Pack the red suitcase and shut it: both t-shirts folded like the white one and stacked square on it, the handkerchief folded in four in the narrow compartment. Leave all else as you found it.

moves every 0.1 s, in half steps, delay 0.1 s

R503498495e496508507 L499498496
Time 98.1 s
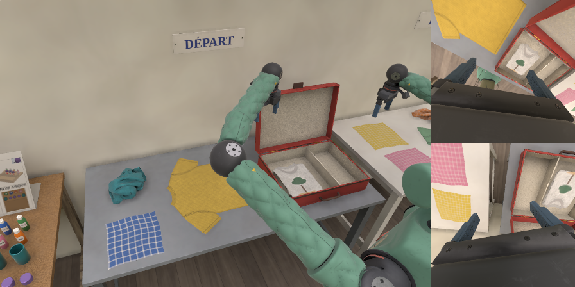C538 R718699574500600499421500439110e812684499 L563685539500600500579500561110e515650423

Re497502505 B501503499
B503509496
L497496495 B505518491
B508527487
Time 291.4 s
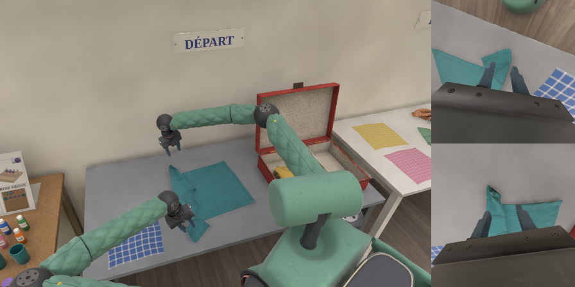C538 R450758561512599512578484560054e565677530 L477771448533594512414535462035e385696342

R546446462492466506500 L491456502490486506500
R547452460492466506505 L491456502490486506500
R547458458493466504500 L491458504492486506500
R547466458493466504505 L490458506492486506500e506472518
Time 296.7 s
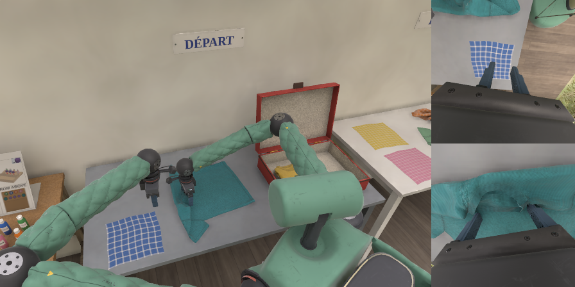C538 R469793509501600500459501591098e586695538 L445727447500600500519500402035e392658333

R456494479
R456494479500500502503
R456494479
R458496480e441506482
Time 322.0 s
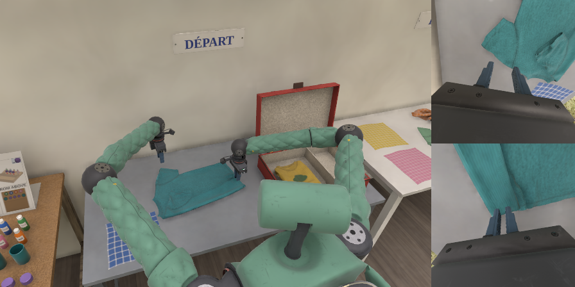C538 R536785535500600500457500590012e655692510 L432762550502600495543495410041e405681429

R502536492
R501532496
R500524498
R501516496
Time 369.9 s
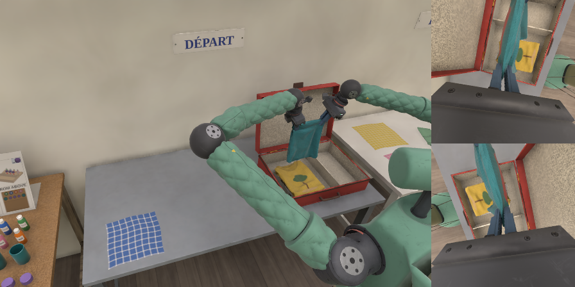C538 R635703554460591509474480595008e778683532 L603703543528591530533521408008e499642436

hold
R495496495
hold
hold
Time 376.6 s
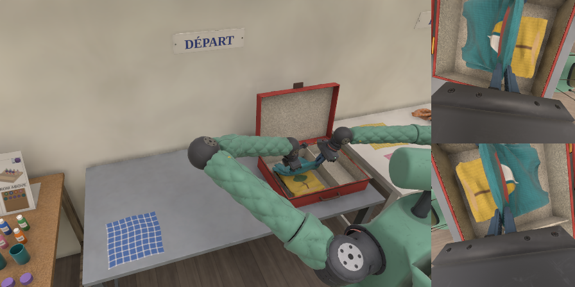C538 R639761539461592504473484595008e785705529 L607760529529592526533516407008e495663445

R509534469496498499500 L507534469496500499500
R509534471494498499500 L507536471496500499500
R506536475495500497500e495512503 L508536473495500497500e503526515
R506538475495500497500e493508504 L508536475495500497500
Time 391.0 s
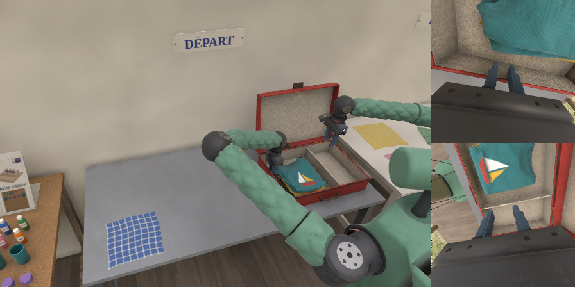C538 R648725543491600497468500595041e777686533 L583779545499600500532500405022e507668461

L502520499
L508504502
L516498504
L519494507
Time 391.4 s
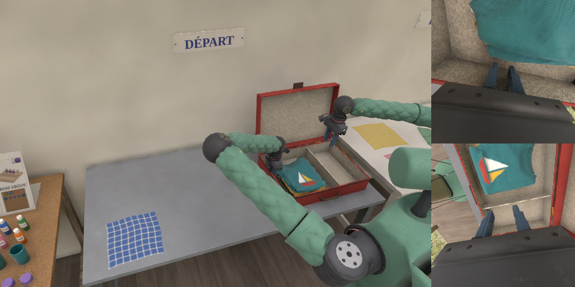C538 R648725543491600497468500595041e777686533 L584785546500600500532500405022e508671463

L523492508
L522490509
L521488507e522506522
L516490504e517506516
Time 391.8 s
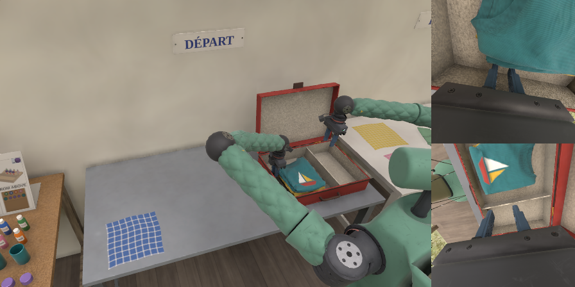C538 R648725543491600497468500595041e777686533 L589784548499600500532500405022e511672466

L506492499e508510510
L489490493e498510501
L476482490e488504491
L472468487e485494484
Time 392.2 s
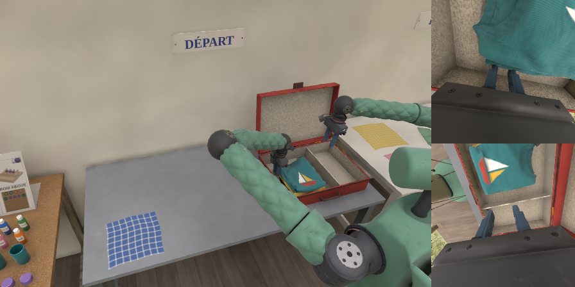C538 R648725543491600497468500595041e777686533 L590783548499600500532500405022e512670466

L476454488500500500503e486488482
L487446493e493486488
L497448495500500500508e499486494
L499436494e502478492
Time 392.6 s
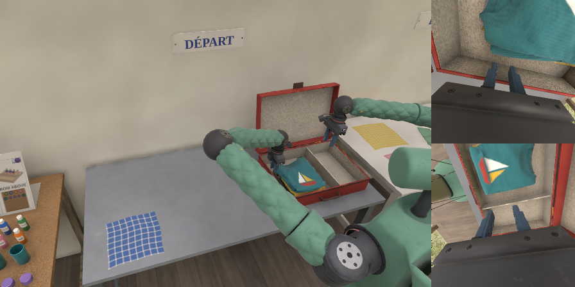C538 R648725543491600497468500595041e777686533 L586775547500600500532501405025e508666461

L502420490500500500503e499472487
L506412485e499468485
L509410480500500500503e503466486
L514414475e505466487
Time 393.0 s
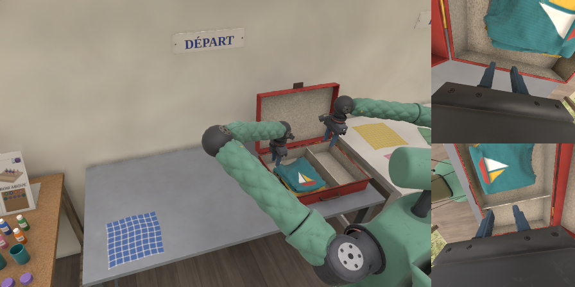C538 R648725543491600497468500595041e777686533 L586759545500600500532501405033e507658457

L521418472e507468489
L526418469e509468490
L526426467498500500504e509472490
L523440471e508480494
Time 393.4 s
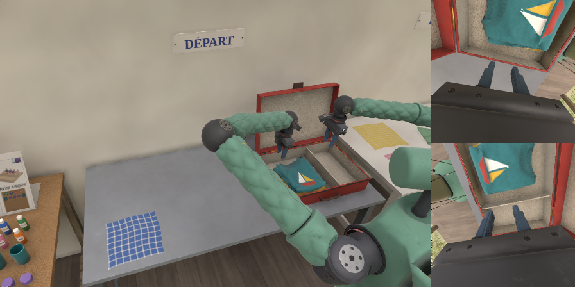C538 R648725543491600497468500595041e777686533 L591742540499600501532501405036e508648452

L518454478e507486498
L510476486
hold
hold
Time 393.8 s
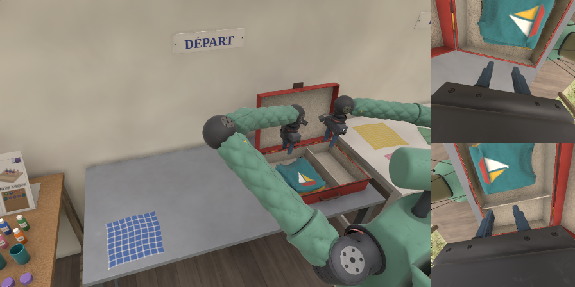C538 R648725543491600497468500595041e777686533 L595732535500600500532500405040e509643449

hold
hold
B500503500
B499508500
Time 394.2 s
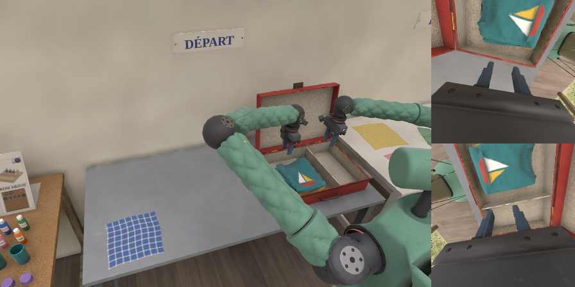C538 R648726543491600497468500595041e777686533 L595732535500600499532500405040e509643449

B499514500
B499521500
B499527500
B498533500
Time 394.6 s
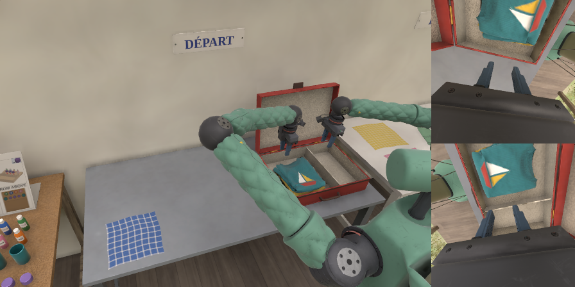C538 R643725541491600497468500595041e771686531 L590732533499600499532500405040e503643446

B497538500
B497543500
B497549500
B497553500
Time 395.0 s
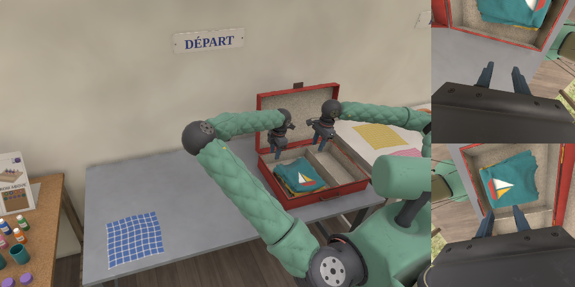C538 R629725533491600497468500595041e757686524 L576732525500600499532500405040e489643438

B497557500
B497560500
B496564500
B496567500
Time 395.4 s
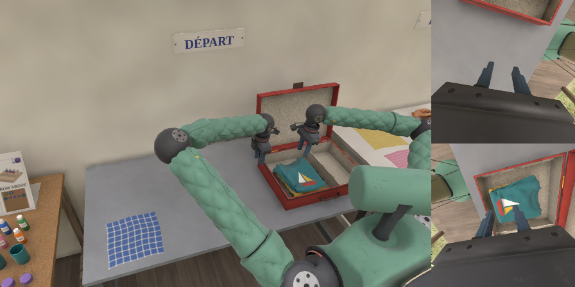C538 R607725522491600497468500595041e736686513 L554732514500600500532500405040e468643428

B496569501
B495573501
B495574500
B496573500
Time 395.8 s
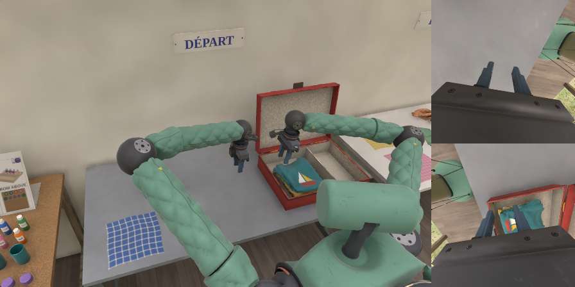C538 R581726509491600497468500595041e710686499 L528732501499600499532500405040e442643414

B496575500
B495574500
B495573500
B496572500
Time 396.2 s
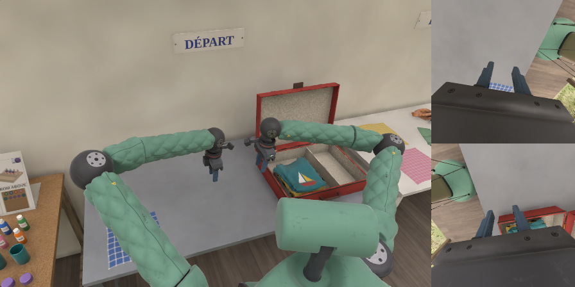C538 R549726492491600497468500595041e675686480 L496733484500600499532500405040e407643396

B496570501
B496570501
B496567500
B496561500
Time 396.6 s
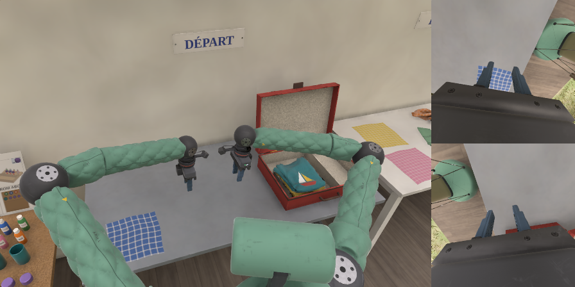C538 R525726480491600497468500595041e654686470 L472732472499600499532500405040e386643385

B496559500
B497555500
B497550500
B497546500
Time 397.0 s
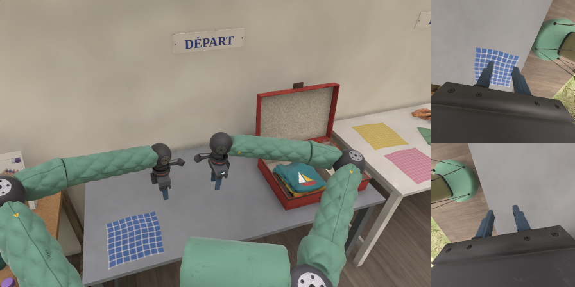C538 R503725468491600497468500595041e632686458 L450732460500600500532500405040e364643374

B498541500
B498536500
B498529500
B498524500
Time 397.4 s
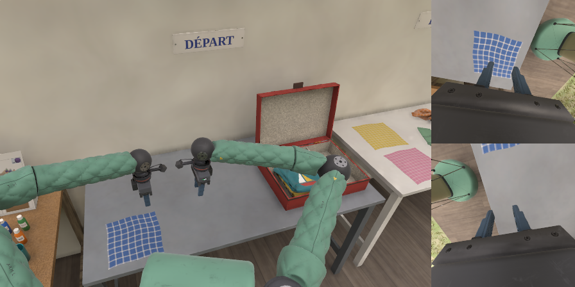C538 R485725459491600497468500595041e613686448 L432732451500600500532500405040e345643364

B499518500
B500512500
B500506500
hold
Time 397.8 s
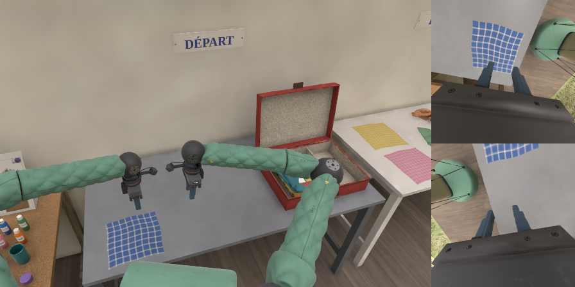C538 R479725456491600497468500595041e609686446 L426732448500600500532500405040e341643362

hold
hold
hold
hold
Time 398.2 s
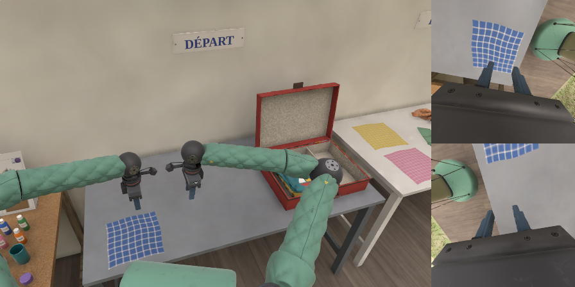C538 R479726456491600497468500595041e608686446 L426732448499600499532500405040e340643361

hold
hold
hold
R489506487502506500500 L487502501500506500500
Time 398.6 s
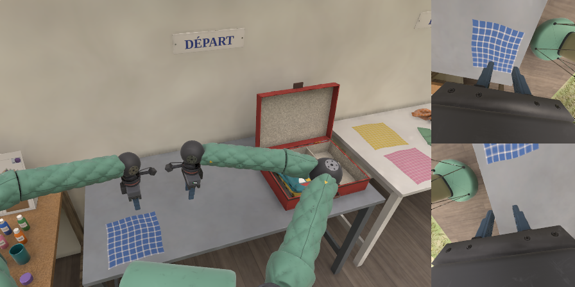C538 R479725455491600497468500595041e608686446 L426732448500600500532500405040e340643361

R475514474502514500497 L471508508500514498500
R460524460504524501500 L456514514499524496500
R452530453504530501500 L444520518497530495497
R446536450504532501500 L442522519499534496500e477546503
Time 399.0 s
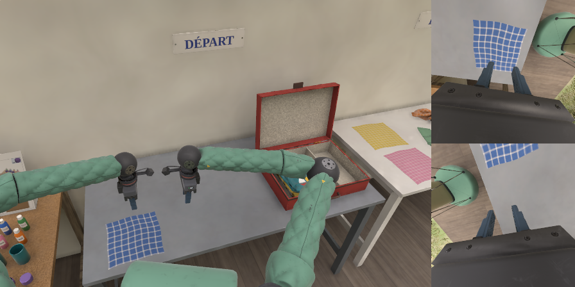C538 R473730450490600500480498598038e602686449 L419735450501600499519498402040e335650360

R448534452503532503500 L447522516499534496500e483540504
R450534453505534503500 L449522517499532498500
R449532457505534503497e432504527 L451522515499532498500
R444534460505532503500e426502527 L453524515499534496500
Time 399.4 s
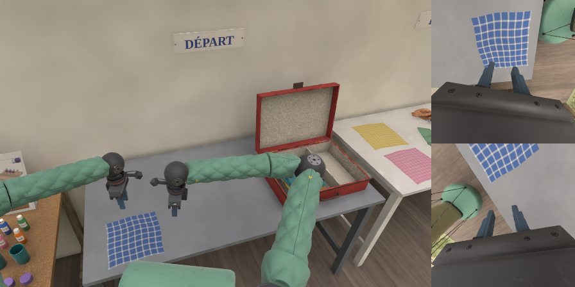C538 R463737442490599505502495600038e594687453 L409740454504600497498497400037e331655359

R443532464504532501500e426502527 L454524514499534496500
R441532470504532501500 L454526514499532496500
R441532473503532503500 L458524513499532496497
R442530476501532504500 L462524512499532498500
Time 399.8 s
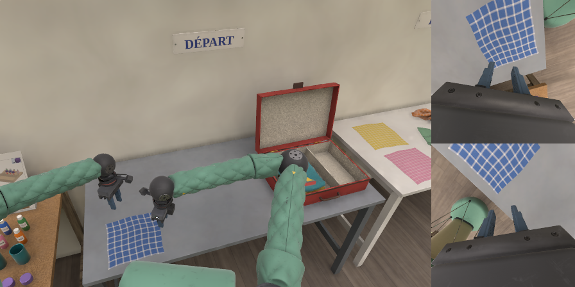C538 R451745434491599511526492596035e578686459 L399746458506600494473496404037e327663358

R442528478499534504500 L467524509499532498500e495538511
R443526480499534504500 L470526507501532496500e497534512
R442524478499532504500 L470526507501534496500e497536512
R440526477501532504500 L470526507501534496500e497538512
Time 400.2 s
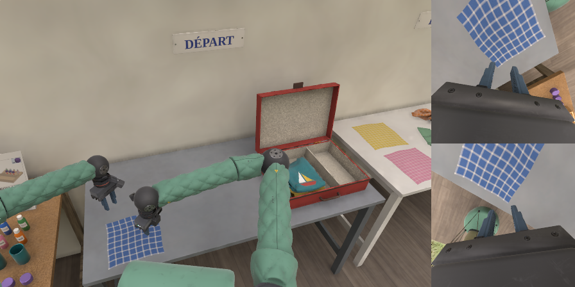C538 R438751430492599513549493587035e562689463 L391752460507599492450496413034e325669358

R440526477501532504500 L471524508501534496500e499536512
R441528480499534504500 L473524508501534496500e499536512
R443528480499534504500 L475524508503532497500e499536512
R441532480499534504500 L477524509503532495500e499538512
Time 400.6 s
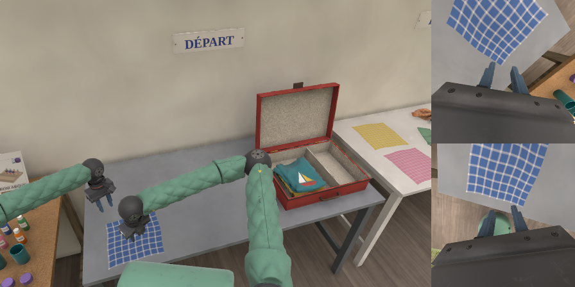C538 R424758425493599515571495570035e542693465 L384759463508599490428499431034e323676358

R441534480501532502500 L480526507501532494500e501538513
R441538482501532502500 L481528504501534496500e503534513
R441544480500530502500 L483534502503534497500
R443548482500524502500 L487538501503532497500
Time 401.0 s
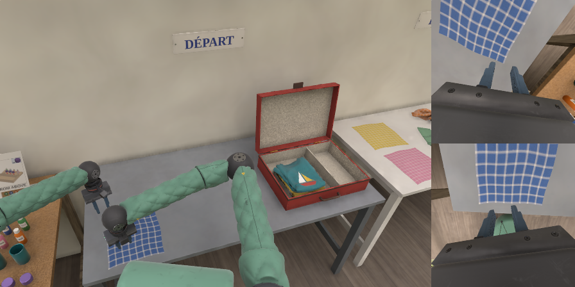C538 R412766422495598517585496553035e529697464 L380764464509599489415502448034e322680358

R444554485502520500500 L491544502501530496500
R446562487502518500500e427542487 L494562499500520498500e507544520
R449562488502516500500 L497574497500508500500e508544518
R461548491502512500500 L499562498500502500500e508546518
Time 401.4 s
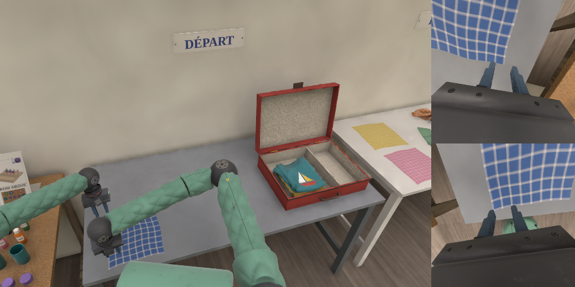C538 R399778419498598518592495538035e513705462 L377775465510599488406505467034e321687359

R473536493500510500500 L502546499e508538516
R486516497500506500500 L502522499
R499504498
L502496499
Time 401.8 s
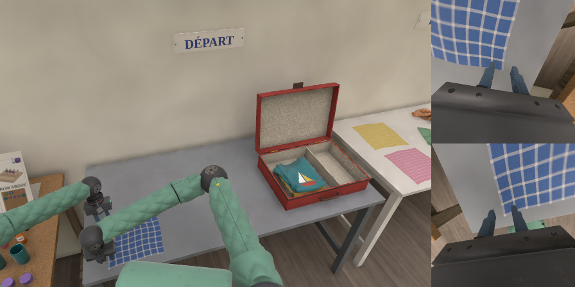C538 R393787418500598518595494531035e505710460 L376786464510599488406505468034e322693360

hold
hold
hold
L504496501
R502496500
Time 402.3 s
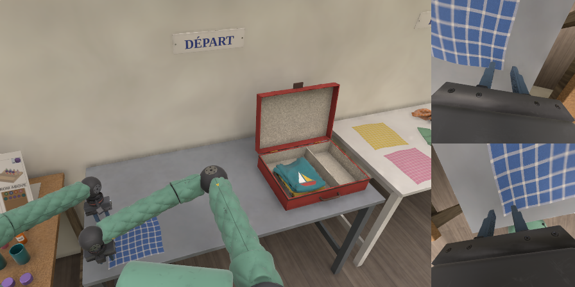C538 R393787418500598518595495531035e505710460 L376786464510599488406505467034e322693360

hold
hold
hold
R509516498 L507518506
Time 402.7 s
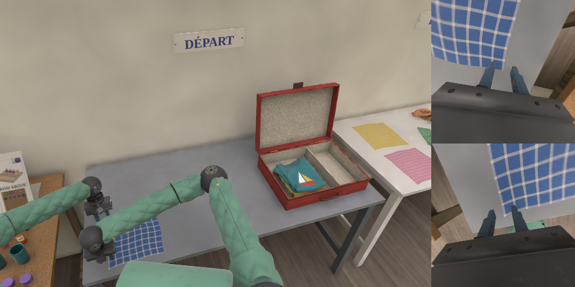C538 R393787418499598518595495531035e505710460 L377786464510599488406505467034e322693360

R515532499 L512536511
R514536501 L510538509
R506526499 L505526503
R502518499 L502516499
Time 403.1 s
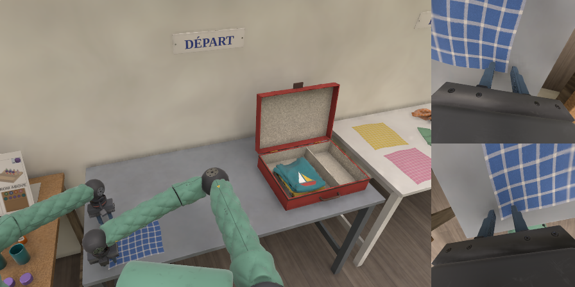C538 R395793418499598518595495531035e507713460 L378793466510599488406505468034e323697363

R502510499 L501510496e509514513
R502504499
R502504499500500500494 L502504499500500500495
R504506499 L504504499
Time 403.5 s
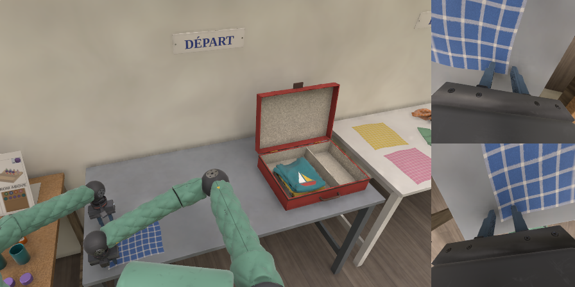C538 R394794418499598518595495531034e507714460 L378795466509599489406505468034e324697363

R506506499500500498488 L506504499500500500488
R510504502
R512504503500500498490 L510502500500500498490
R514504503500500498490 L512502501500500498490
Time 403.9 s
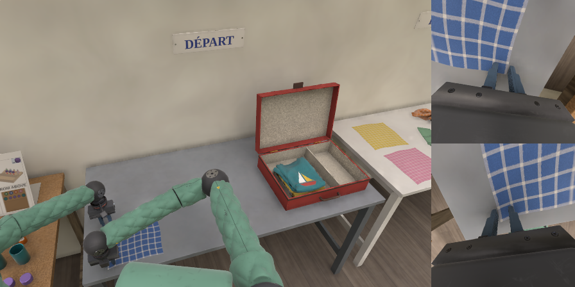C538 R394795418499598518595495532015e507715460 L378795466509599489406505467014e324697364

R510504502500500498497 L510502500500500500497
R508504502 L508502500
R508504500500500500493 L506502499500500500497
R508504500 L508502500
